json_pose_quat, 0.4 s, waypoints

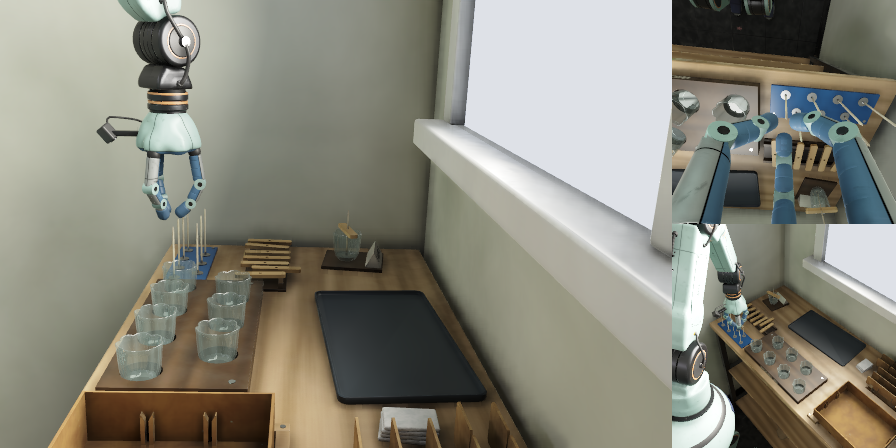R 287 218 122, 0 0 -100, 42 91 0, 15, tips 0 -16 147, 13 8 146, -13 7 146. Base. Camera 475 -847 390, 6 96 -26, 100 -5 4
{"arm": {"position": [0.287, 0.218, 0.122], "rotation": [0.001, -0.216, -0.976, 0.001], "gripper": 0.015, "thumb": [0.000, -0.016, 0.147], "index": [0.013, 0.008, 0.146], "middle": [-0.013, 0.007, 0.146]}, "base": [0.000, 0.000, 0.000]}

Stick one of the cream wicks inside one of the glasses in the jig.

{"arm": {"position": [0.291, 0.222, 0.077], "rotation": [0.001, -0.217, -0.976, 0.001], "index": [0.014, 0.008, 0.146], "middle": [-0.013, 0.008, 0.147]}}
